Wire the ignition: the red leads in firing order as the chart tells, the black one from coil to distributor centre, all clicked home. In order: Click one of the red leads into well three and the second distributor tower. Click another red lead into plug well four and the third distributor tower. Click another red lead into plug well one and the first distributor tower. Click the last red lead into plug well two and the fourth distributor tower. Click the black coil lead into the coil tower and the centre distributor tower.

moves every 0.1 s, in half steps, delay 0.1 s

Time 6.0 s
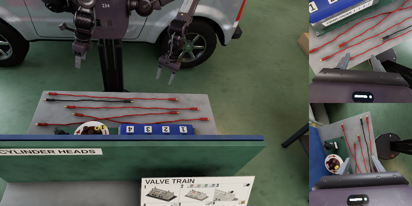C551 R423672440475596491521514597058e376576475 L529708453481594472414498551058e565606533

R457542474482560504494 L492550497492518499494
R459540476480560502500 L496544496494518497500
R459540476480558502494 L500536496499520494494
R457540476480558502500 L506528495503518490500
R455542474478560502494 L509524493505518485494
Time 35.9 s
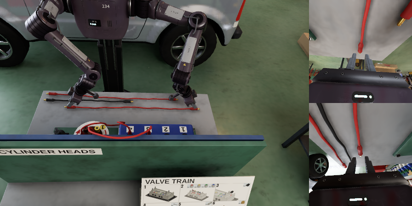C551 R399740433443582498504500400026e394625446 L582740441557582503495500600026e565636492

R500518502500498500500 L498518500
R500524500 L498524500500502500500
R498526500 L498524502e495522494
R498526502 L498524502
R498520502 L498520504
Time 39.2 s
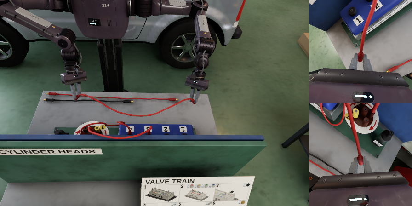C551 R420707418508587451424474441015e349611458 L569709422495587451419526553015e572637530

R567472431470530463500e537526472 L465472411467470533500
R571482426472528465500e549528469 L464482405469472533500
R567492427477524468500e545546469 L468492403473476529500
R559500428479518474500e539560470 L472500404478480522500
R544508435484514484500 L473508414485484514500
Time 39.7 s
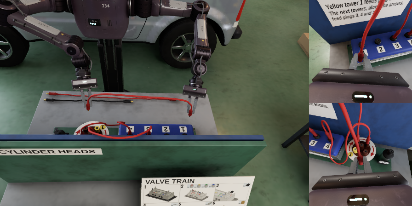C551 R441701396517564425404494473015e361622450 L559703394488564424402505520015e572636517

R533512444491508489500 L479512428489490509500
R522512458495504492500 L487512447
R513510471 L492510465498498500500
R507504485 L494504481498498500500
R499500494e510500497 L495500492
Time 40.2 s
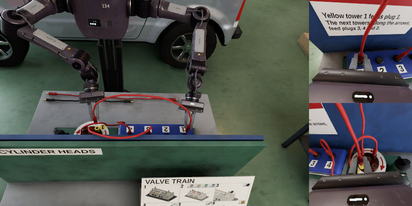C551 R448704382517558420402500479015e367627448 L556706377489558419401500514015e569636504

R498500498498500500500e510496499 Le496494484
hold
hold
hold
L498498502
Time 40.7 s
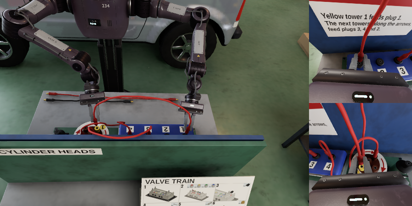C551 R449704382517557420402500479015e368626447 L555706376489557419401500513015e569635503

hold
hold
hold
hold
R496506502 L496506502502500498500
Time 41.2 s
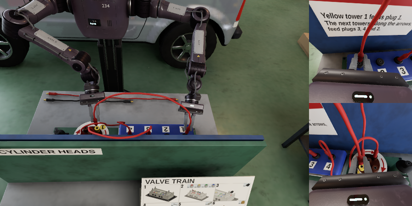C551 R449704382517557420402500479015e368626447 L555706376489557419401500513015e569635503

R496516502 L496516502
R496520502 L498518502
R498518502 L498516502
R498516502 L498514502
R498514502e504516498 L498514502
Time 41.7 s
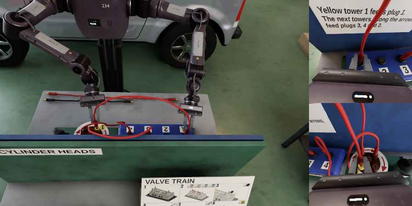C551 R448708382517557420402500479015e368629447 L555711376489558419401500513015e568636501

R498512502e498524498 L496512502
R498512502e496524502 L498512504
R498510502502500500500 L498510502
hold
hold
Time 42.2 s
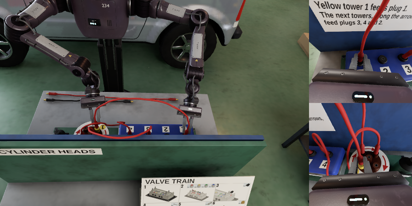C551 R448711382517557419402500479015e367633447 L555713376489557419401501513015e568637500

hold
R496518502 L498512502504500500500
R496526504506498501500 L498520504
R496530504 L499526506506500499500
R497534506508500501500 L499532506508500499500
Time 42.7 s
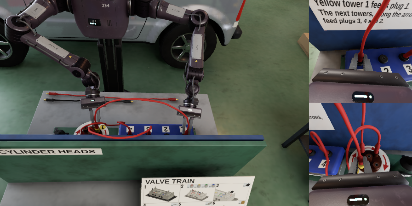C551 R448712382518557420402500479015e368633447 L555715376489558419401500513015e568638498

R497542506510500503500 L499540506510500499500
R497548506 L499540508
R497542508 L501542508512502499500
R497540506 L501540508512502499500
R498524504508498503500e504500502 L499524506508500499500
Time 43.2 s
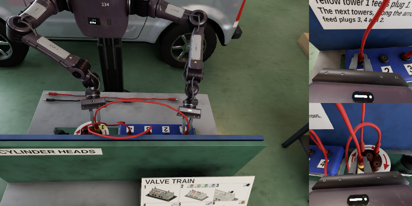C551 R448713382517557419402501480015e369635447 L555716376489557419401500513015e567638497

R498508502504498502500e500492500 L498506502504500500500
R498498502502498502500 L498498502
R498490502 L498490502502500498500
L498490502500500498500
hold
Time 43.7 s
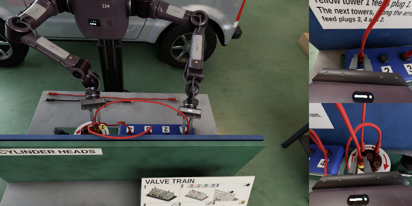C551 R448713382517558421402500479015e367634447 L555716376489559420401500513015e568638499

hold
hold
hold
R496492502498500498511 L498492502498500500511
R496496502 L498496502
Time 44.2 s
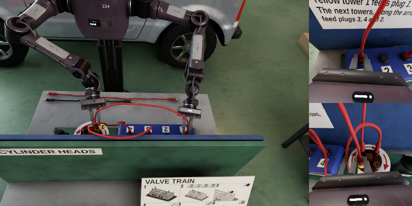C551 R448713382517558421402500478015e367633447 L555716376489559420401500514015e568638500

hold
hold
L498498504
hold
hold
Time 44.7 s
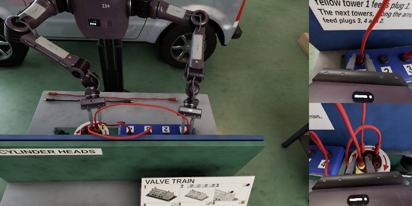C551 R448712381518557420402500479026e367633447 L555715376489558419401500513026e568638499

hold
hold
R498500504
hold
hold
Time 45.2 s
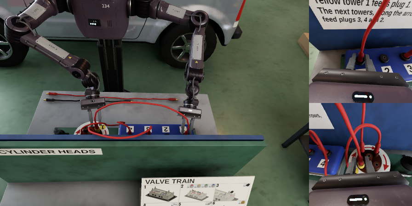C551 R448713381518558420402500478026e367633447 L555716376489558419401500513026e568638499

hold
R495494513502498504500 L499492512504502496500
R490488525505494508500 L499486526505506493500
R480482540509490513500e482482506 L498480542511512487500
R469482555516486518500e479470508 L498480559516516480500
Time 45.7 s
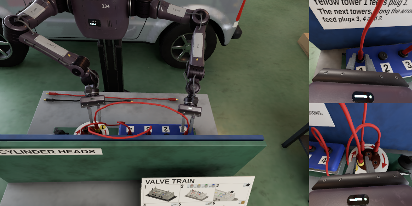C551 R446711387518562424404495474026e364631448 L555714381489563423402505519026e569636504

R457484569521480526500e471464513 L495482573522522476500
R444490580525474532500e465464516 L491488585527526469500
R430496585530470537500e464460520 L487494592531530465500
R421504588532470539500e464462522 L485504594534534462500
R414510587532470541500e472470519 L485508594536534462500
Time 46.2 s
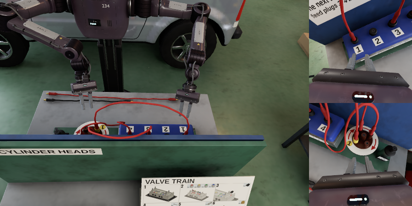C551 R430709408512583445418477448026e354620453 L553711404493583444415525547026e572634515

R412512587532468541500e476472519 L487510594536534462500
R412516587532468541500 L489514594534534460500
R408522586532468541500 L489520594534534460500
R406530586532468541500 L489526594534534462500
R406536584532470539500e508484501 L491530591534532462500
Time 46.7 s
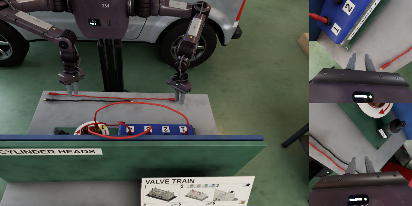C551 R406714432489596473449471419026e348616457 L551716430513595473447530579026e572634514

R404542582532470539500e520480496 L493536589534532462500e494486458
R401546578532470539500e523498490 L493540585534532462500
R403550572530470539500 L494542577532532463500
R404552562530470537500 L493548569531530465500
R414552547528474533500 L493548553527526469500
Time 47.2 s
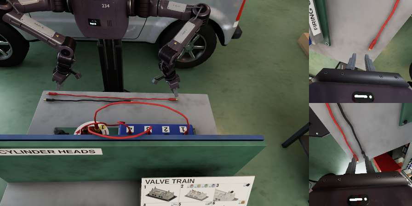C551 R380728452459591494485486402026e353617454 L550728452542591494483515597026e568632500

R427550534521478528500 L494546539523524473500e460502408
R444544522516482522500 L496540524520518480500e457504414
R461534512512488515500 L497532512513512485500
R479522506507494509500 L499522506507508491500
R490512503 L498512504
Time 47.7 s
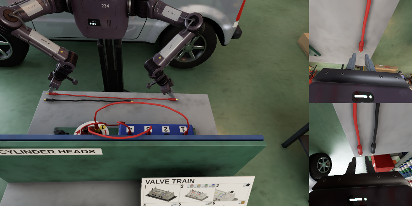C551 R366738457443582499500499400026e358625450 L549738457557582499500501600026e560633483

hold
R498500502 L498500502500500500500
hold
hold
hold
hold
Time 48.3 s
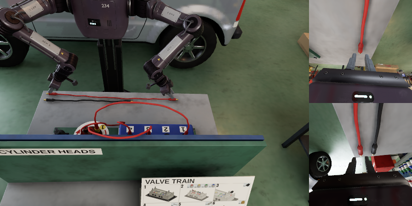C551 R366739457443582500501500400026e359627450 L549740457557582500501500600026e558634481

R500506502 L500504502
R500512500 L500510502500498500500
R500520500 L500518500
R500526500 L498524500500498500500
R500526500 L500526502
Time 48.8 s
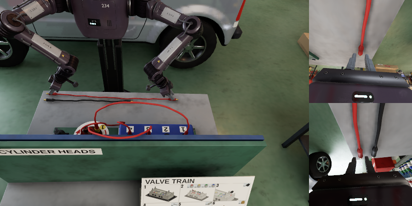C551 R366744457443582500500500400026e360630449 L549744457557582501499500600026e557636479

R500526500 L498524500
R500522502e516514494 L498520502
R498514502 L498514502
R500506502
hold
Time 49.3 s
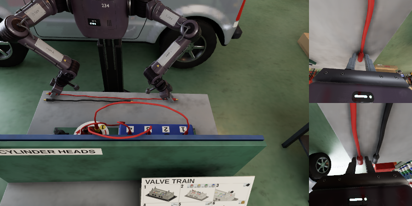C551 R366749456443582500500500400026e363633448 L549748457557582501499500600026e556639477

hold
R498502502500500500474 L498502502500498500474
hold
L500502502500500500500
hold
hold
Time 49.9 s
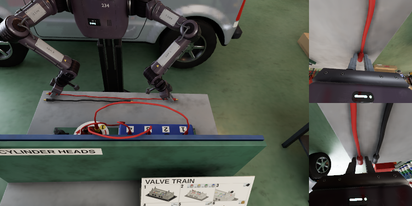C551 R366749456442582500501500400023e363634448 L549748457558582501498500600016e556639477

hold
hold
hold
R502494500495504494500 L498492502496496504500
R506484499493508491500 L496482502493492509500
R510466501488512485500 L494466501485488516500
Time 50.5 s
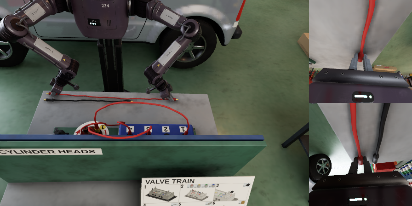C551 R367747456445584499498497400015e360632449 L549747457555584500495503600015e558638480

R514454501482518478500 L490454499480482522500
R524442496475524468500 L487442493475476529500
R531434491472528465500 L487434487469470533500
R536432482470530461500e399470579 L484434480468468537500
R540432474468532459500e404490586 L483434472466466538500
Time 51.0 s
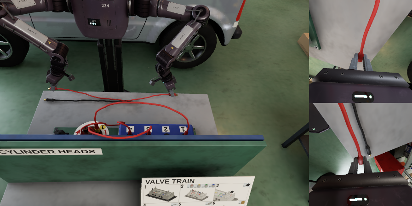C551 R374731453471595488471479407015e337619464 L546731454530595488468522592015e571634510

R541434468468532459500e414508587 L484436465466466538500
R543436464468532461500e428518580 L486438459466466538500
R546438459468532461500e445524568 L485442455466466538500
R550440455470532461500e459528554 L485444451466468538500
R555444448470530461500e479518530 L484448443466470538500
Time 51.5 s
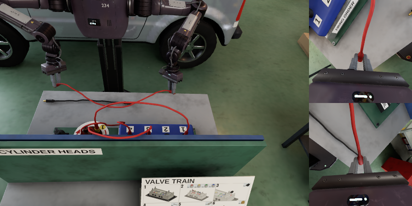C551 R387713442500593463434472430015e320624484 L542714442503592462431530566015e571641534

R560450440470528463500 L485452433467470535500
R569456429470528465500 L486458421469470533500
R576464420472528465500 L483466413471472533500
R582472413474526466500e548492435 L484474405471474531500
R583478409475524468500e559500426 L486478401473474529500
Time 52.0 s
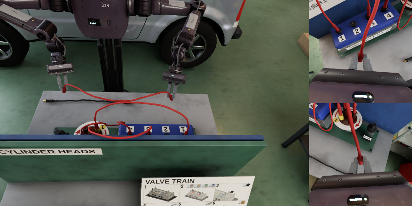C551 R407702421515576437411483458015e326623475 L537704419490576436408518536015e571641533

R583486409477520472500e565508427 L488484399475476527500
R579492410479518476500e570512433 L486492399478480522500
R571500408482516480500e568520441 L488500401482484518500
R563508411486512485500e565522451 L488508405485488514500e486482403
R548512423491506491500e556518462 L487512415491492509500e485488409
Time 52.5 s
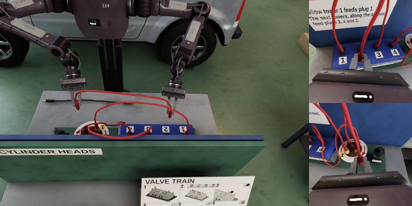C551 R427700397517561423403497476015e341626460 L535702392489561422402504517015e572634516

R536512434493504493500e545516471 L489516429495494507500
R523512451e534514480 L491510447
R511510467e525508485 L493508467498498500500
R504506481498500500500 L494502482
R499502492 L497502494
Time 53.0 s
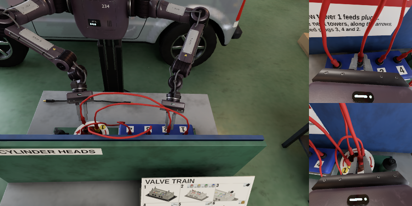C551 R435704381517557420402500479015e353630452 L533706376489557419401500513015e567633497

hold
R498498502
L498500502
hold
hold
hold
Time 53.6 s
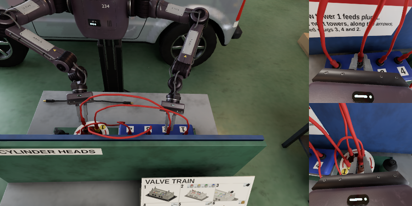C551 R435704381517557420402500479015e353630452 L533706375489557419401500513015e567633496

hold
hold
hold
hold
R498508502 L498506502
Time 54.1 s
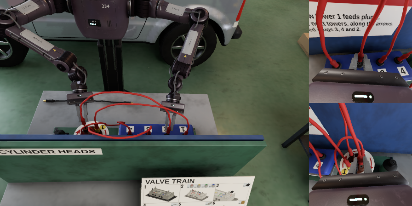C551 R435704381517557420402500479015e353630452 L533706375489557419401500513015e567633496

R498518502502500500500 L496516502
R498520500 L496518502
R498518502 L496516504
R498516504 L498514504e497512492
R496514502e508504497 L498514502e497512494
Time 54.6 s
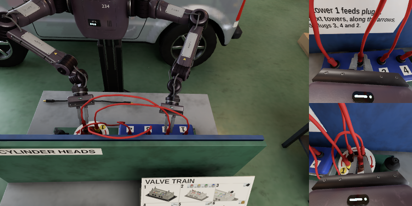C551 R435709381517558420402500479015e354632452 L533711375489557419401500513015e566635495

R496514502e508502495 L498512502e497510488
R498512502e508504497 L498510502e495506488
L498508502
hold
L498506502
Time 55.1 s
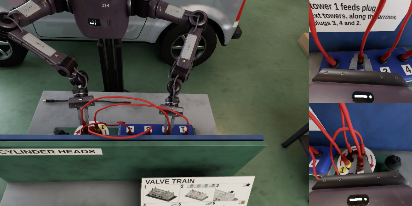C551 R435711381517557420402500479015e354632451 L533713375489557418401500513015e566636494

hold
R498510502 L498506502
R498518502 L498512504504500500500
R498526502504498502500 L498520504506500499500
R496530504506498501500 L499526506
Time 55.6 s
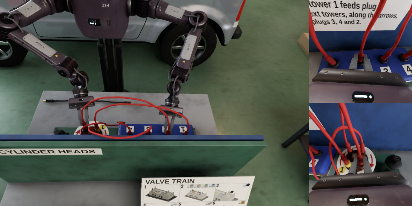C551 R435712381517557420402500479015e355633451 L533714375489557419401500513015e566636493

R496534504508500501500 L499532506508500499500
R497542506510500503500 L499540508
R497546506 L499540508510502499500
R497542506510498503500 L499542510512502499500
R497540506 L499538508
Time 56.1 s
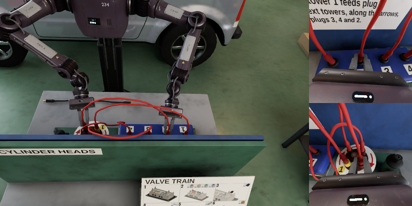C551 R435714381517557420402500479015e356635451 L533715375489557418401500513015e565638491

R498524504506498501500e504498498 L499522506508502499500
R498508502502498502500 L498506504504502500500
R498498502 L498496504502500500500
R498490502 L498490504
L498488504
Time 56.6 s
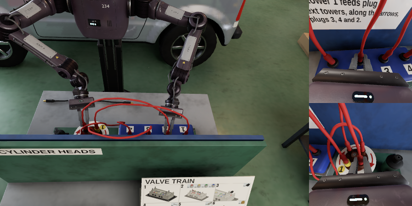C551 R435714381517558421402500479015e355634451 L533715375489558419401500513015e566638494

hold
hold
R498494502498500498511 L498492504498500500511
R498496502 L498494504
L498496504
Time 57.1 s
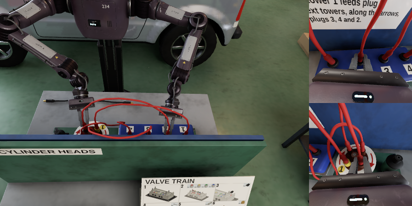C551 R435714381518558421402500478015e354633451 L533715375489557419401499513022e566637494

hold
hold
R498504502
hold
hold
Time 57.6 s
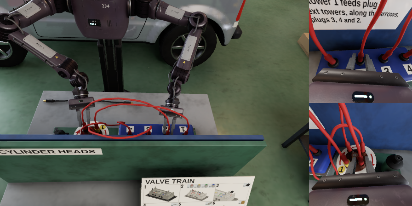C551 R435713381518558420402500479026e355633451 L533715375489557419401499513026e566637494

hold
R495492513502498504500 L497492512504502496500
R490486525505494508500 L496486524505506491500
R484484538509490511500 L492480539509512487500e508482515
R475484549514484517500 L483482554516516482500
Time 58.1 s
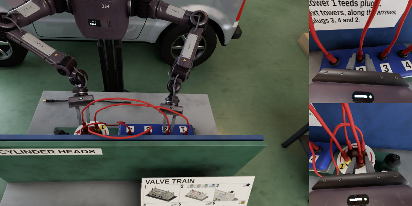C551 R433711386518562424404496474026e352631453 L532713380488562422402505518026e567635498

R464484558519478524500 L470484565522522476500
R453490567521474530500e472462521 L459490574527528469500
R445496568526470534500e474458523 L448494578529530465500
R438504567528468535500e478464522 L438502579532532463500e486470461
R434508565528468537500 L433506577534534462500e474462440
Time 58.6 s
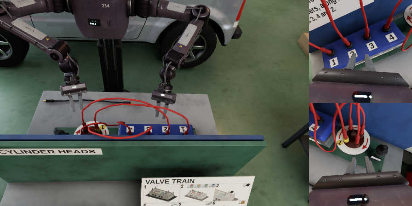C551 R421709403515581443418479447026e343621459 L521711400492582443415524546026e567630498

R430510565530466539500 L433508577534534460500e465460429
R428514568530466539500 L434514579534534460500
R426520568530466537500 L434520581534534460500
R422528568528468537500 L432524581532534461500
R421536568528468537500 L432530579532534461500e399476394
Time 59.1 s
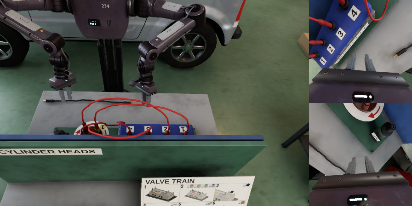C551 R401714422497595470449473418026e340615463 L503716422512595470447531579026e553621476

R420540566528466537500 L432536579534534460500e379484394
R418544567528466537500 L433540577534534462500e358486404
R420550560528468537500 L435544569532532463500e345504417
R423552552528470535500 L440546560530532463500e339522436
R430552541526472534500 L445550550529530467500e337522458
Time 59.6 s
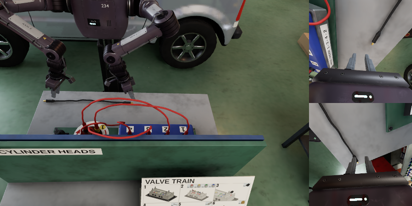C551 R379727438469595491486486402026e344617459 L485727441541591492485516598026e514620452

R439550532521474530500 L452550537523526472500e343522480
R454544521514480523500 L462544524518520478500e369520497
R467536511512486515500 L471536513515514484500e402520506
R482522506507492509500 L484524506509510491500e442518506
R494512503 L494514503
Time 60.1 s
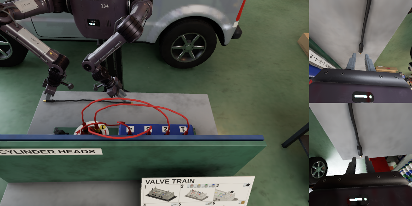C551 R366739443453588498504500400026e350624454 L475738446557582497503501600026e485624451

R500506502500498502500 L500506502
hold
hold
hold
hold
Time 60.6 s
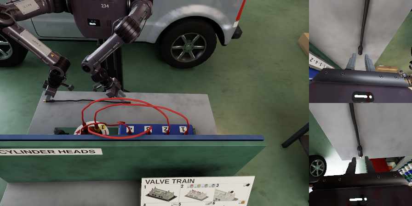C551 R366740443452587497506500400026e351625453 L475739446557582497504500600026e482626451

hold
R506496501 L506500501
hold
hold
hold
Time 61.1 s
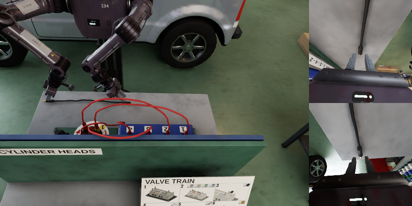C551 R367740443452588497506500400026e352625453 L476740446557582497504500600026e482626451

R502506502 L502504502500498500500
R502512502 L504512502500496500500
R504518502500498500500 L506520501500496500500
R506524501 L506524501500496500500
R504526502500498500500 L504526500
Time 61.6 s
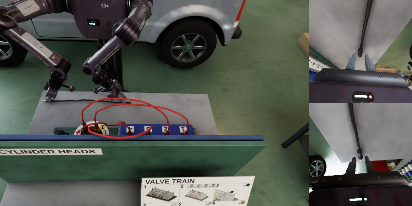C551 R367744443452588497506500400026e353628452 L476744446558582499501500600026e482629451

R502524502 L502526502500498500500
R500520504e515514492 L500520502
R502514502 L502514502
R502506502 L502508502
hold
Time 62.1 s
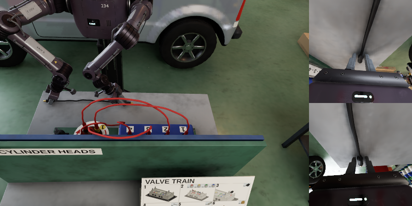C551 R367749443452587497507500400026e355631451 L476748446558582500500500600026e481634451

hold
R502502502500500500474 L502502504500500502474
hold
hold
hold
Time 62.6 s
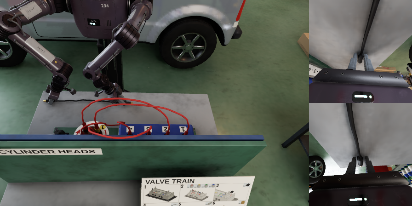C551 R367749443451587497507500400026e356631451 L476748446557582500500500600016e481633451

L502502502
hold
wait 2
R502494504497502494500 L500494502496496504500
R504484504495506490500e462496518 L498484500493492507500
R508468501492510485500e437494533 L496470500485486514500
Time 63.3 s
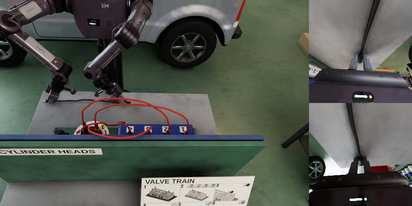C551 R367749443453588496507499400015e354630452 L476748446556583500499501600015e482633450

R512456501488514477500 L492456501480480518500
R516442498483518470500e406480568 L488442497474474525500
R521434492480520464500e402484584 L485436491469470529500
R523430486480522462500e407492596 L482432484467466531500e574440513
R526428479480524460500e418510601 L480430478467466533500
